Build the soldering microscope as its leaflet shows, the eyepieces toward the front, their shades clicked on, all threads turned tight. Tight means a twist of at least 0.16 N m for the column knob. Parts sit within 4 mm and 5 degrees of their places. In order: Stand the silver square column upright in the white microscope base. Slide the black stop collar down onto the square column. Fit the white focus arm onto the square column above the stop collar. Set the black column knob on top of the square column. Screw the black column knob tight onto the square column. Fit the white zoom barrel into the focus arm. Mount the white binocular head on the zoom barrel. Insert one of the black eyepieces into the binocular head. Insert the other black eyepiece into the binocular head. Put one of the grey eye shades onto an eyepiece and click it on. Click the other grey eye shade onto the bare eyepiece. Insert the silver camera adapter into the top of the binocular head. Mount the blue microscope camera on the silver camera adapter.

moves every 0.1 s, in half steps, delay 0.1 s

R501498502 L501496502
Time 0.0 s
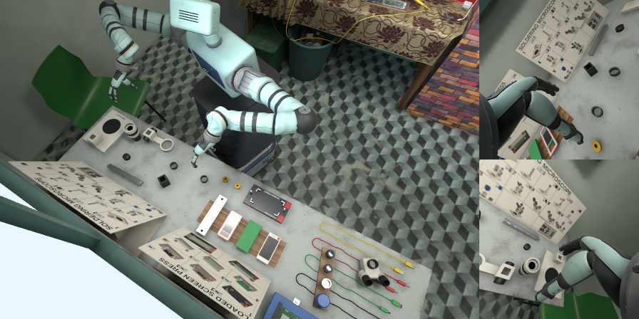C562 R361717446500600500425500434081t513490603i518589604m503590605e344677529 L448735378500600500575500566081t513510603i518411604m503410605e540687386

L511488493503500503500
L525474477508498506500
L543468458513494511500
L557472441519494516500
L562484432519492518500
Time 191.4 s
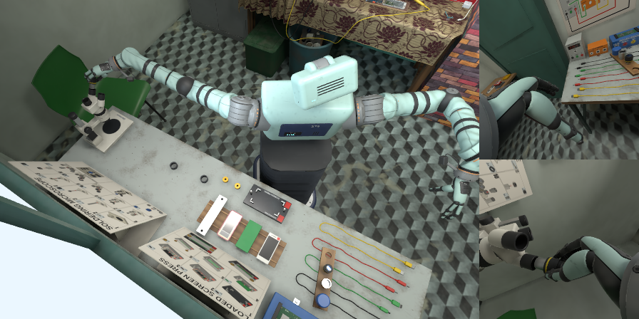C562 R318719470425566501445438444025t514523607i518561607m504560608e426719456 L655730328469595495490502600081t513510603i518411604m503410605e681710422

R501500504
R503500503499498498500
hold
hold
R497500497
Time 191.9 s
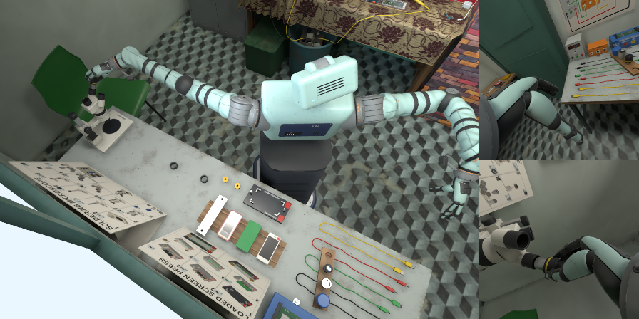C562 R318719471426567500445439444025t514523607i518561607m504560608e426718456 L655730328469595495490502600081t513510603i518411604m503410605e681710422

R496506493
R495510491
R493512489
R493512489
R495510491
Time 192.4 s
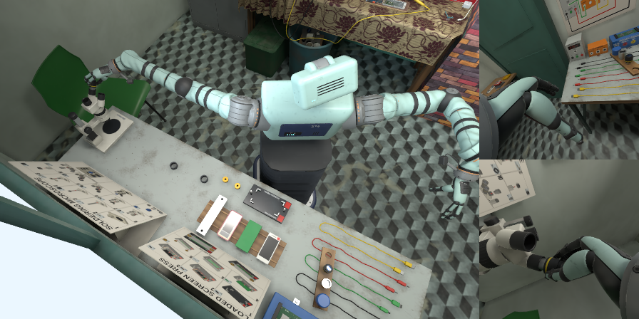C562 R316722468426567500445439444025t514523607i518561607m504560608e425719454 L655730328469595495490502600081t513510603i518411604m503410605e681710422

R498508494
R499504496
R499500498
hold
R500498500
hold
Rt498505498i499491498m500490497
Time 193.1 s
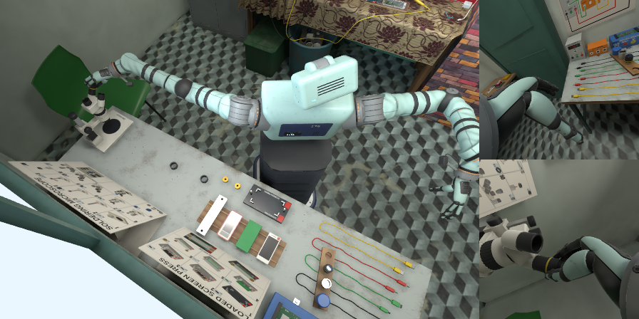C562 R315724467426567500445439444025t514523607i518561607m504560608e424720453 L655730328469595495490502600081t513510603i518411604m503410605e681710422

Rt499502499i500497499m500496499
Rt501500500i500501500m500501500
R501496502t501501500i500503500m500503500
R503496503t501500500i500503500m500503500
R504496501t500499500i500503500m500503500
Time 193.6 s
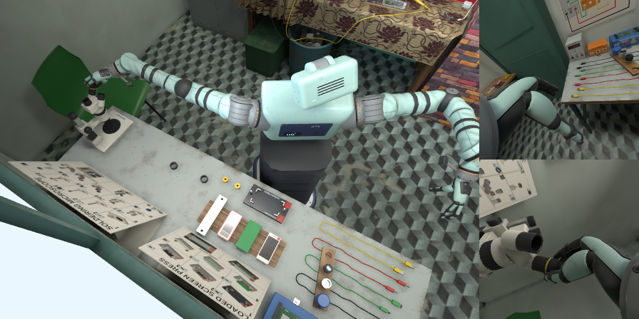C562 R315724467426567500445439444029t515520607i518562607m503561608e424720453 L655730328469595495490502600081t513510603i518411604m503410605e681710422

R506492500t499495499i500504500m500504500
R511486501t499492498i500507499m500507498
R517482502t499490498i500509499m500509498
R521480501t499493498i500505499m500505498
R521480501t499497499i500500499m500501499
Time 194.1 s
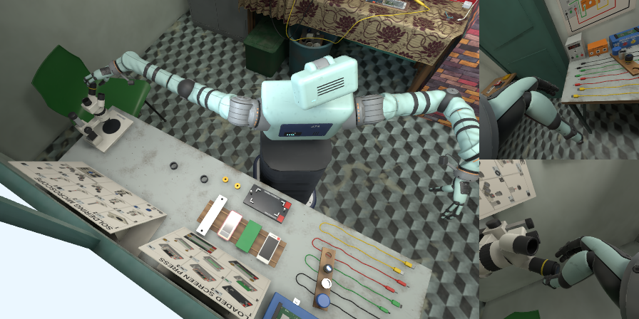C562 R318722467426567500444439444045t514512605i518571606m503570606e427723456 L655730328469595495490502600081t513510603i518411604m503410605e681710422

R515486500i500497500m500497500
Ri500497500
Rm500498500
hold
R501494498499498498500i500501500m500501500
R515484486501494498500i500501500
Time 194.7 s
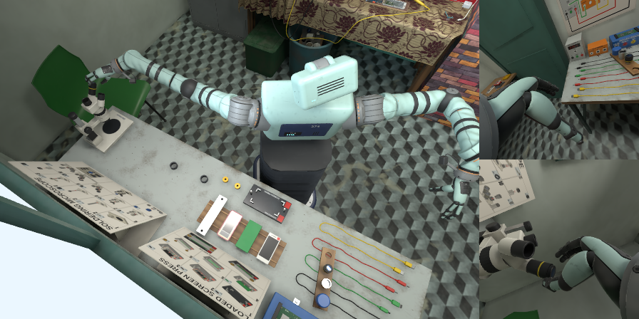C562 R321720467426567500445439444045t513510604i518568605m503568605e429725458 L655730328469595495490502600081t513510603i518411604m503410605e681710422

R531476467504488499500e512522505
R538480440506480498500e514528505
R540486419509472495500
R542494408509468495500
R543502406509468495500
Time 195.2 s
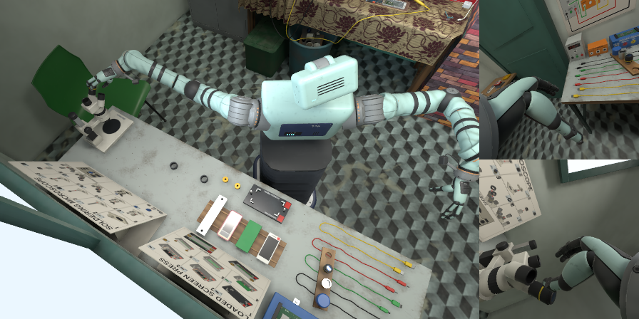C562 R328716454428569493452443433046t513510604i518569605m503569606e432730460 L655730328469595495490502600081t513510603i518411604m503410605e681710422

R543506406509468495500
R546508407509466495500
R550510408508466498500
R553512411508468498500e504522491
R553512413507468496500
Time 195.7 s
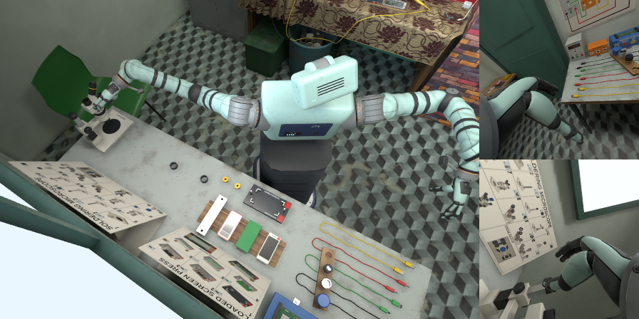C562 R341718428434572479473451417046t513510604i518569605m503569606e435735460 L655730328469595495490502600081t513510603i518411604m503410605e681710422

R556514415507468496500
R558516416507468496500
R561516418508470498500
R563516419506470498500
R566516422505470497500
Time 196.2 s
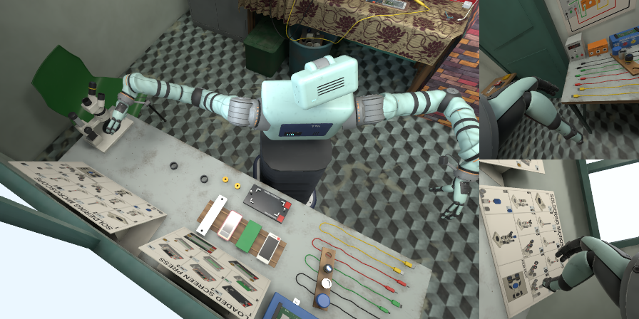C562 R357723404443576468496459409046t513510604i518569605m503569606e436739458 L655730328469595495490502600081t513510603i518411604m503410605e681710422

R569518424508470498500e499514488
R569518426506470498500
R572518427506472498500
R574518429506472498500
R575518430506472498500
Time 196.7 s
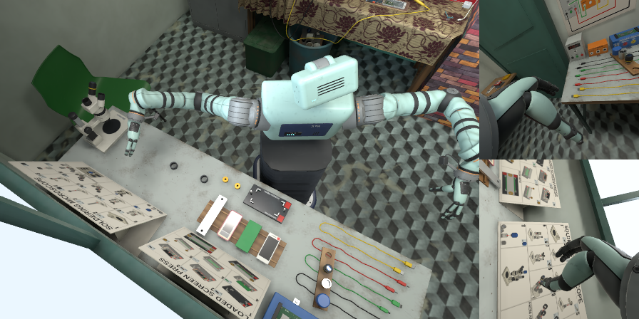C562 R376728382454579460520465409046t513510604i518569605m503569606e436743456 L655730327469595495490502600081t513510603i518411604m503410605e681710422

R575518432506474498500
R578518434506474498500e490510480
R580516435504474499500e489512476
R581516437504474501500e487508474
R581518439504474501500e485502473
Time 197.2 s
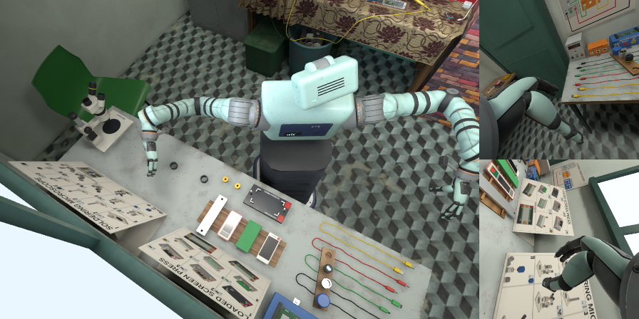C562 R398734363464581454542470414046t513510604i518569605m503569606e434745451 L655730327469595495490502600081t513510603i518411604m503410605e681710422

R583516440504476499500e484504469
R584516442506476500500e481504466
R586516442504476501500
R586516444504478501500
R587516446504478501500
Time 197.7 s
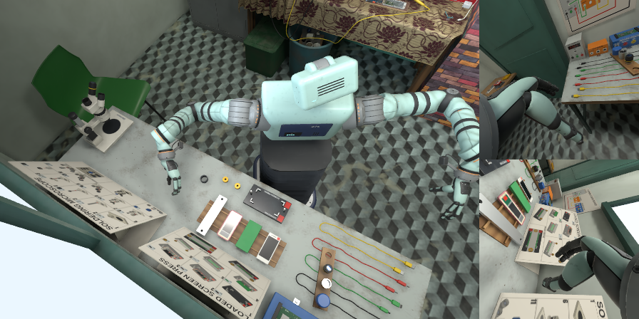C562 R421740345474584452560475424046t513510604i518569605m503569606e429746442 L655730327469595495490502600081t513510603i518411604m503410605e681710422

R582512451504478501500
R551506472
R516500491e500508484
Re503508495
hold
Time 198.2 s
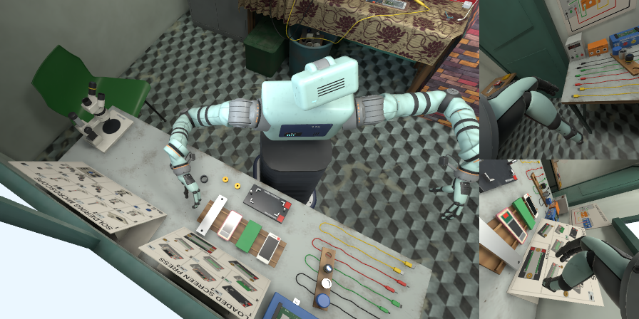C562 R437743335479585452570479432046t513510604i518569605m503569606e425746433 L655730327469595495490502600081t513510603i518411604m503410605e681710422

R506498498500498500500
R538506480502490499500
R574512458504482501500
R589514452505480503500e478494427
R591514453505482503500e483498422
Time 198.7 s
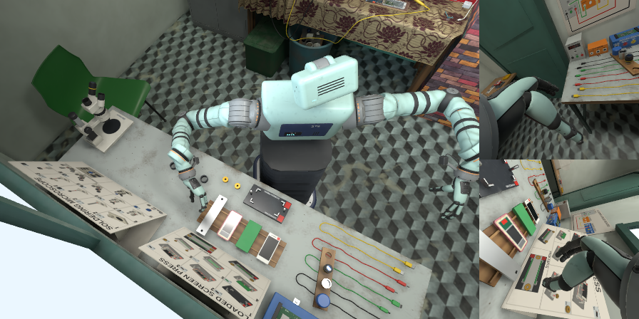C562 R446745330483586452575480437046t513510604i518569605m503569606e422744427 L655730328469595495490502600081t513510603i518411604m503410605e681710422

R590512455502482501500
R588510458502482501500
R585510461504482501500e499494411
R583510461504482501500e509500409
R585510461502484501500e517504409
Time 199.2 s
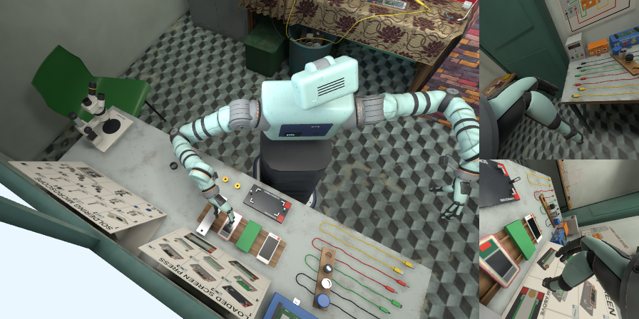C562 R470749317488588453585485450046t513510604i518569605m503569606e419742404 L655730327469595495490502600081t513510603i518411604m503410605e681710422

R585510463502484501500e527510408
R590510464504482501500e537514405
R591510461504482501500e547516405
R593510461504484501500e558518408
R595510462505484503500e566516412
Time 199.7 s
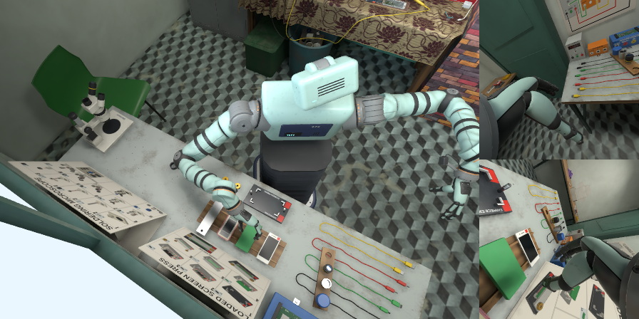C562 R495753306493589456592489463046t513510604i518569605m503569606e427745377 L655730327469595495490502600081t513510603i518411604m503410605e681710422

R598508464503484503500e573512416
R598508464502484501500e577510424
R598508464504484501500e581506431
R598508465505484503500e586502436
R598508465503486503500
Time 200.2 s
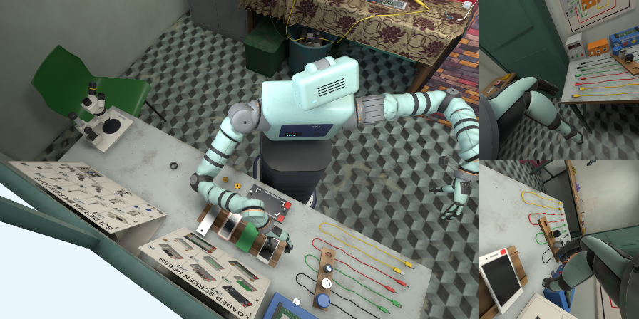C562 R522757294496591459597493477046t513510604i518569605m503569606e447747355 L655730327469595495490502600081t513510603i518411604m503410605e681710423

R599508467502486501500
R599506467502486501500
R595506468503488503500
R588508474502488501500
R577508479502490501500
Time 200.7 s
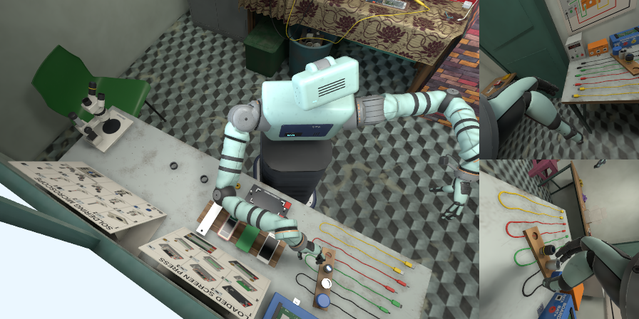C562 R549760284498593463599498489046t513510604i518569605m503569606e471744341 L655730327469595495490502600081t513510603i518411604m503410605e681710423

R563506481502492501500
R550508487500494500500
R533508493500496500500
R517508495
R508504498
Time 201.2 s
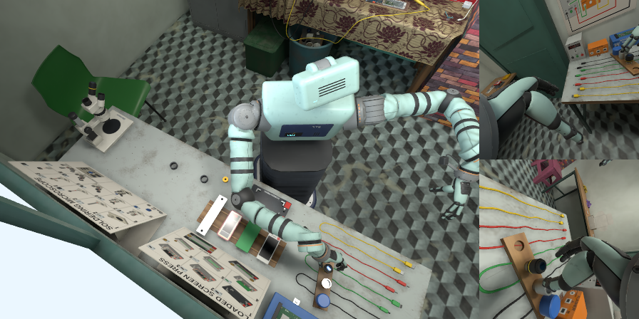C562 R566763279499594466600500496046t513510604i518569605m503569606e487740337 L655730327469595495490502600081t513510603i518411604m503410605e681710423

hold
R501498502
hold
hold
hold
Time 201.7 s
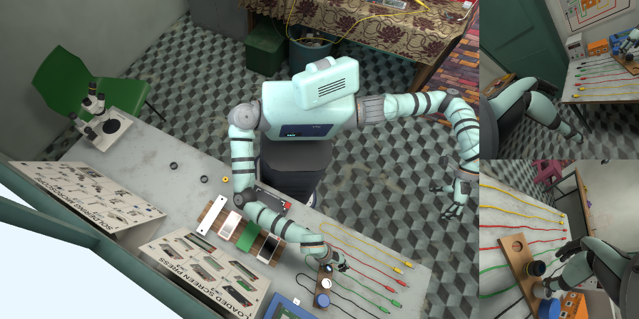C562 R567765279499594465600500497046t513510604i518569605m503569606e489740337 L655730327469595495490502600081t513510603i518411604m503410605e681710423

hold
hold
R495496503
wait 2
R499496502
hold
R499498502
R499508504
R499518504500498500500
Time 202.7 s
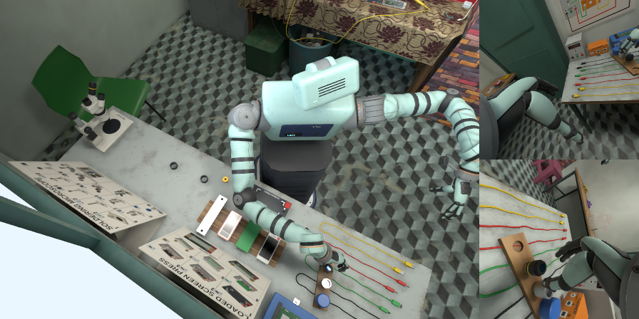C562 R567765279499594465600500497046t513510604i518569605m503569606e488740337 L655730327469595495490502600081t513510603i518411604m503410605e681710423

R497526503
R497530503
R499526502500500500500
R499524502
R499516502
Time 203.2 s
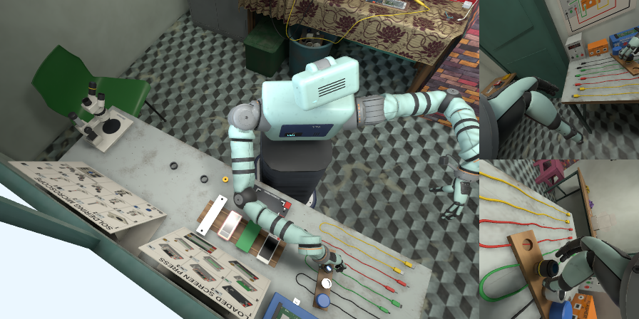C562 R567773279499594466600500498046t513510604i518569605m503569606e489743338 L655730327469595495490502600081t513510603i518411604m503410605e681710423

R499508502
hold
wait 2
Rt501514500i500488500m500488500
Rt502517500i500486500m500486500
hold
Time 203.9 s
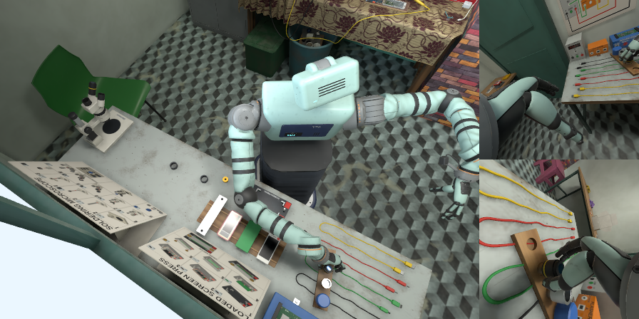C562 R567775279499594466600500497042t513512604i518567606m503567606e489745339 L655730327469595495490502600081t513510603i518411604m503410605e681710423

Rt501510500i500493500m500493500
Rt501516498i499490498m501491498
R498498501t502523496i499489498
Rt502528492
Rt501528492
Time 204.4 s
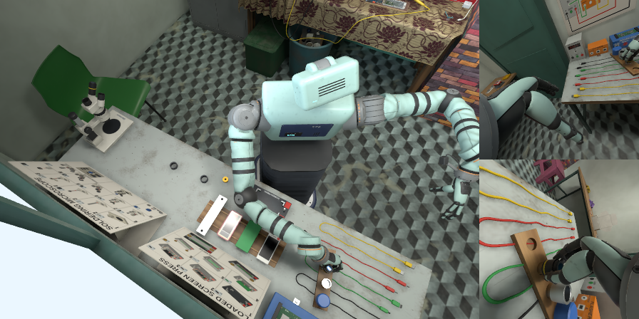C562 R567775279499594466600500497025t515520606i518558606m503557607e489745339 L655730327469595495490502600081t513510603i518411604m503410605e681710423

Rt500527492
Rt499526492
hold
hold
R499480502
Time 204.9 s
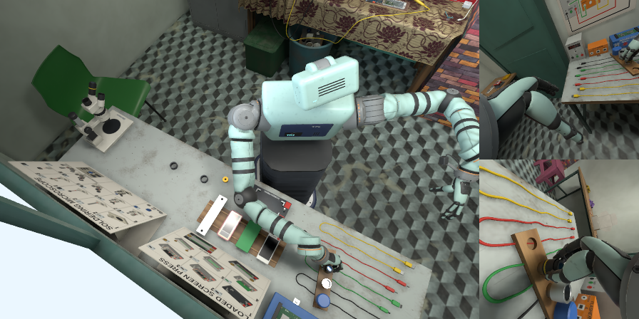C562 R567775279499594466600500497024t513522606i518559607m504559607e489744339 L655730327469595495490502600081t513510603i518411604m503410605e681710423

R499460502
R498442507
R497434513500498500500e499478488
R495432520501498498500e495482491
R492438525501498496500
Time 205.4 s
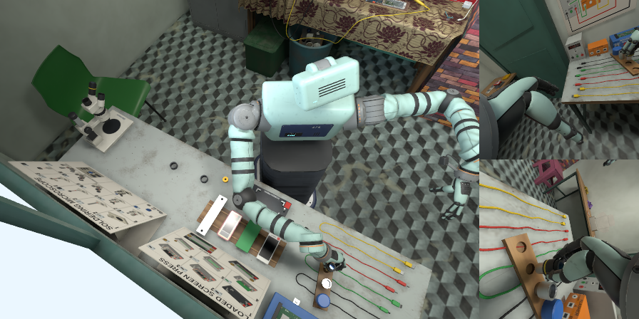C562 R567764280499594465600500498024t513523606i518559607m503560607e488740337 L655730327469595495490502600081t513510603i518411604m503410605e681710423

R491448521501498496500
R491462513501500496500
R493478506
hold
hold
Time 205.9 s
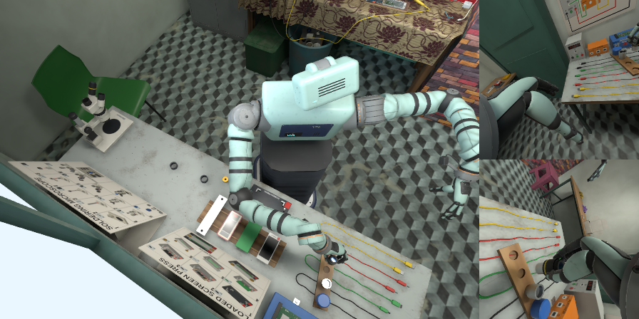C562 R565753285503594466600496499024t513523606i518559607m503560607e485737336 L655730327469595495490502600081t513510603i518411604m503410605e681710423

hold
B500499496
B499498484
R497498503499500498500 B498496468
B497494453
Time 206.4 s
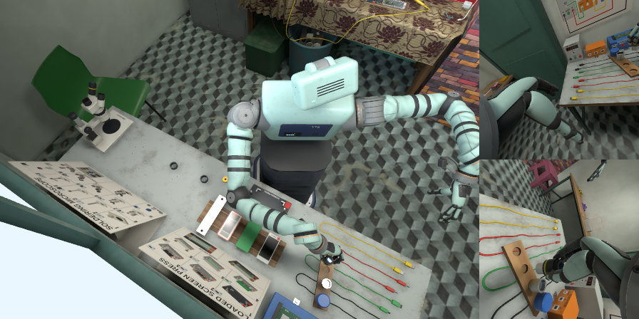C562 R560753284502594466600497495024t513523606i518559607m503560607e482737337 L652730324468595496494502600081t513510603i518411604m503410605e681710420

B497492443
B497491437
B496491436
B496492440
R501494504 B497493449
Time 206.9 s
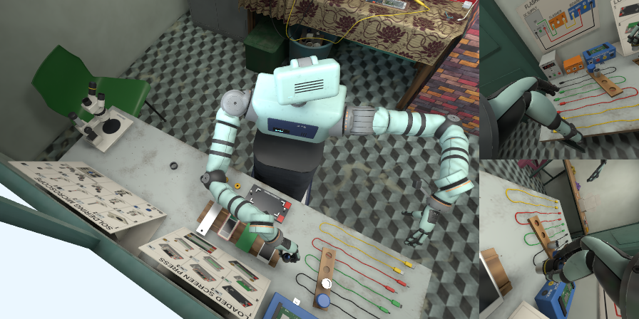C562 R526753286495594466597496475024t513523606i518559607m503560607e459738355 L623730307469595502514502599081t513510603i518411604m503410605e671710393

B498495462
B499497478
B500499489
B500498485
B500495470
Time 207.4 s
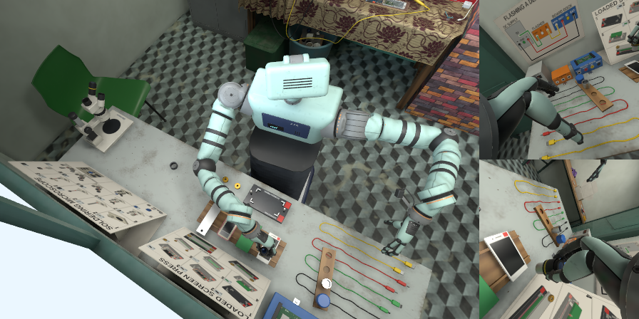C562 R505753291491594467593496463024t513523606i518559607m503560607e449738368 L605730299469595506527502596081t513510603i518411604m503410605e664710379

B500493455
B500491444
B499490437
B499490436
B500491441
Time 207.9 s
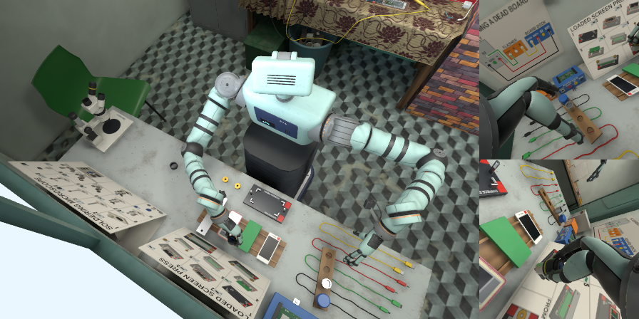C562 R473753303485594470583496445024t513523606i518559607m503560607e435738387 L572730290471595513546502589081t513510603i518411604m503410605e648710359

B500493450
B500495463
B500497479
B500498490
B501497484
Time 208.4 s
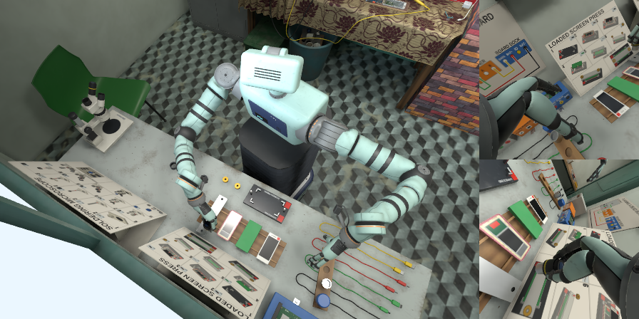C562 R453753315481594472575496434024t513523606i518559607m503560607e426738407 L549730288473595516558502581081t513510603i518411604m503410605e631710344

B501495468
B502493453
B503492443
B503491437
R502496501 B503491436
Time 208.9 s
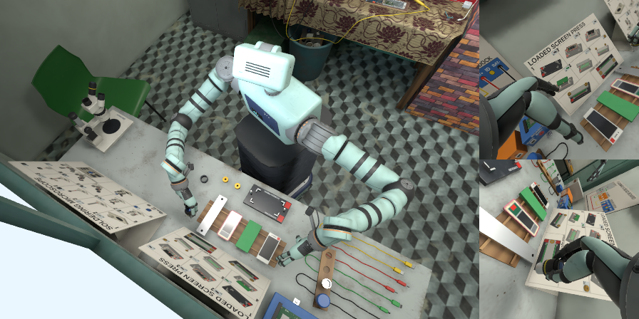C562 R431753332476594476563496422024t513523606i518559607m503560607e420738424 L521730290476595521571502571081t513510603i518411604m503410605e614710332

B503492442
B502493452
B501495466
B501497483
hold
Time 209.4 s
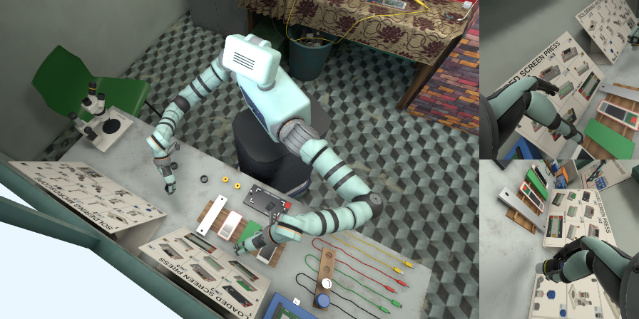C562 R410753354472594480548496412024t513523606i518559607m503560607e416738448 L492730296480595524582502557081t513510603i518411604m503410605e589710320

hold
hold
hold
hold
R487484520494504500500
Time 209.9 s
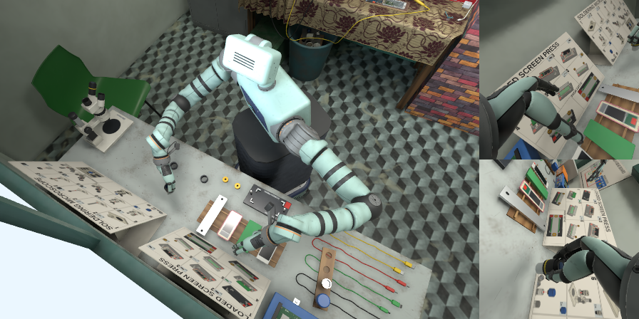C562 R410753354472594480548496412024t513523606i518559607m503560607e415738449 L491730296480595525582502557081t513510603i518411604m503410605e587710320

R471474539488508501500
R460472558484510502500
R448474576482510501500
R444474583482512501500
R444474585482512503500
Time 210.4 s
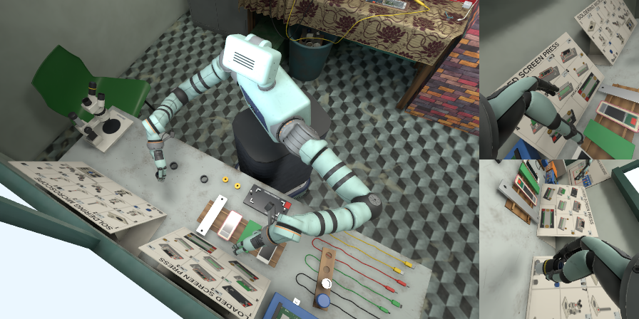C562 R401747365469591472541486410024t513523606i518559607m503560607e412741463 L491730296480595525582502557081t513510603i518411604m503410605e587710320

R447472587485512504500e500518577
R448470586485512504500e505516573
R448470586486512502500e505508573
R448468586486512502500e506502571
R448468586486512504500e509502566
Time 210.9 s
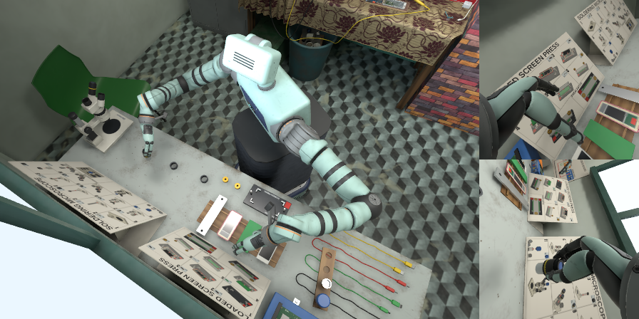C562 R385739391463584461530471409024t513523606i518559607m503560607e412745485 L491730296480595525582502557081t513510603i518411604m503410605e587711320

R448468586489510505500e512500561
R450466586488510503500
R451466588488512503500
R450466586489512505500
R450466586489510505500
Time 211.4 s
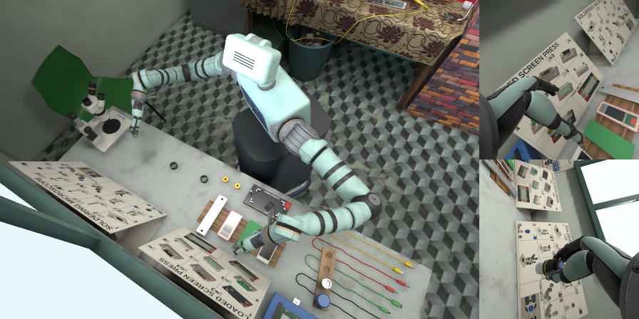C562 R370730414455578456522462410024t513523606i518559607m503560607e416744503 L491730296480595525582502557081t513510603i518411604m503410605e587710320

R450466584489510505500e513498534
R450466584489512505500e511498526
R450468584491512505500e509494525
R450468584491510505500
R448470584491510505500
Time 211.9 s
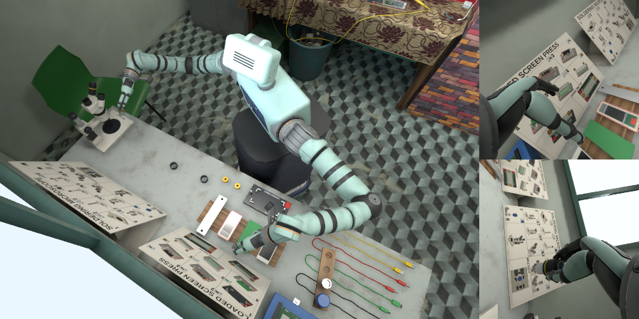C562 R356721438447571453515453413024t513523606i518559607m503560607e419743514 L491730296480595525582502557081t513510603i518411604m503410605e587710320

R445470583491512506500
R444474579491512506500
R444478577491510505500
R444484571493510504500
R449490557495508505500
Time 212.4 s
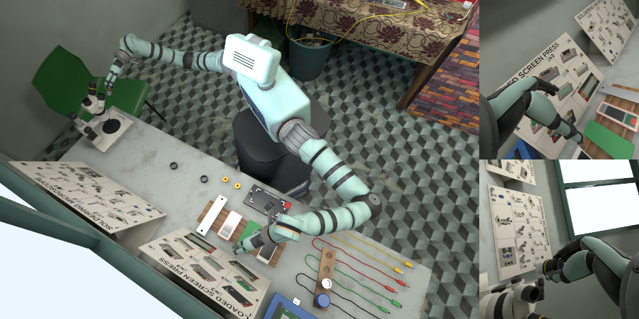C562 R340714460440564452510446416024t513523606i518559607m503560607e419739518 L491730296480595525582502557081t513510603i518411604m503410605e587710320

R459504534497506503500
R468516513497504503500
R479518497
R491514490500502500500
R498506494
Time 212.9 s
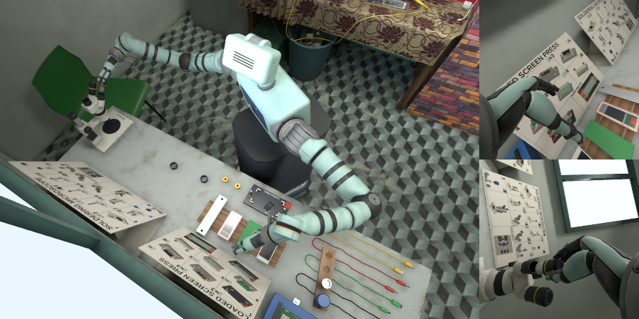C562 R331717466437561452509444418024t512523606i518559607m503560607e417737514 L491730296480595525582502557081t513510603i518411604m503410605e587710320

R501500498
R502498499
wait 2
R502502499498498501500
R502504499496498499500
R502502499496498499500
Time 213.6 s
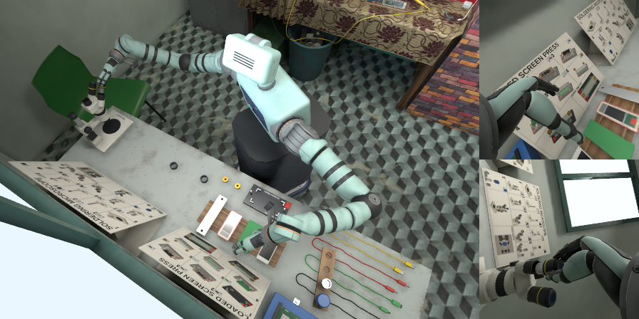C562 R330719465437561452508444418024t512523606i518559607m503560607e417738513 L491730296480595525582502557081t513510603i518411604m503410605e587710320

R502498499498498499500
hold
hold
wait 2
R504496499
R501500496
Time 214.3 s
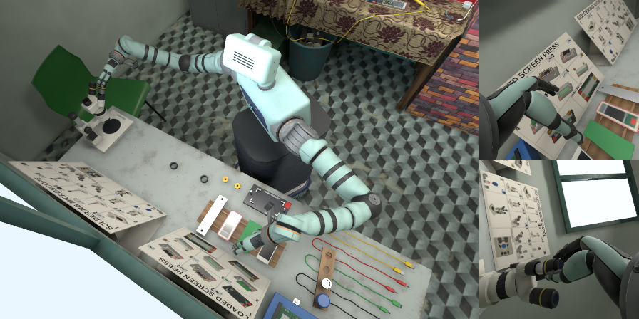C562 R330719464438560450509442419024t512523606i518559607m503560607e416739513 L491730296480595525582502557081t513510603i518411604m503410605e587710320

R498504494
R499504496
R499502498
R501500498
R502498499
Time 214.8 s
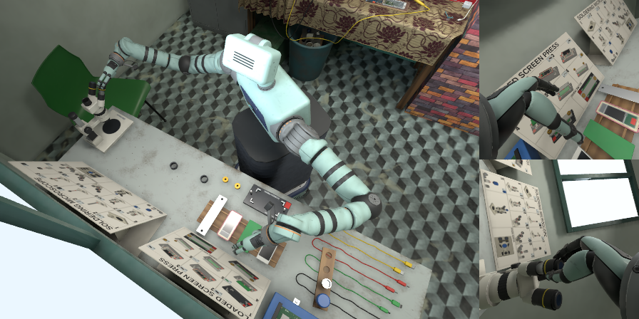C562 R329721463438560450509442419024t512523606i518559607m503560607e416739512 L491730296480595525582502557081t513510603i518411604m503410605e587710320

hold
hold
R501502498
R499506496498500501500
R497508495
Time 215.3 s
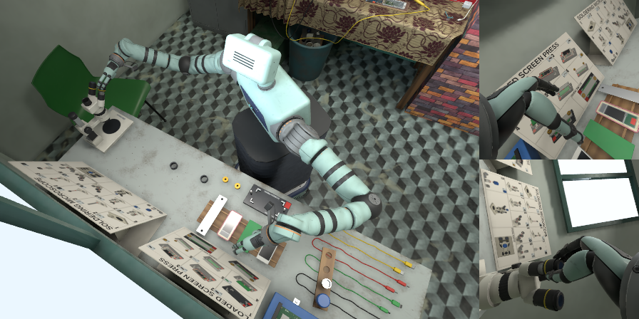C562 R329721462438560450509442419024t512523606i518559607m503560607e416740511 L491730296480595525582502557081t513510603i518411604m503410605e587710320

R496508493
R498508492
R498506494
hold
hold
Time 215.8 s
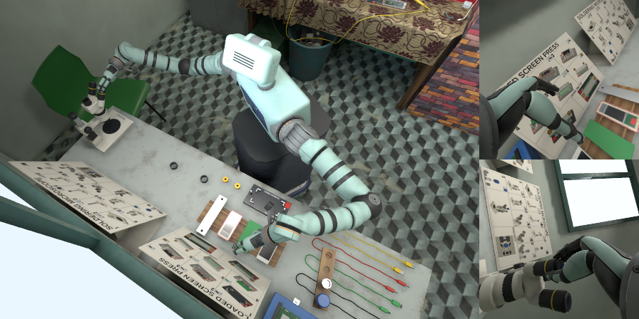C562 R328724460438560449509441420024t512523606i518559607m503560607e416741509 L491730296480595525582502557081t513510603i518411604m503410605e587710320

Rt499504498i499491498m500492498
Rt500501499i500497499m500497499
Rt501500500i500501500m500501500
Rt501501500i500503500m500503500
Rt501500500i500503500m500503500
Rt500499500i500503500m500503500
R502496501t500495499i500504499m500504499
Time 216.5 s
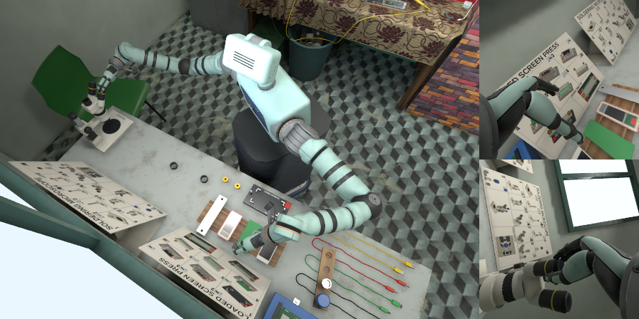C562 R328725460438560449509441420030t512520606i518562606m503562607e416741509 L491730296480595525582502557081t513510603i518411604m503410605e587710320

Rt500492499i500507499m500507499
Rt500489498i500510499m500511498
Rt500489499i500510500m500511499
Ri500505500m500506499
Rt500496500m500501500
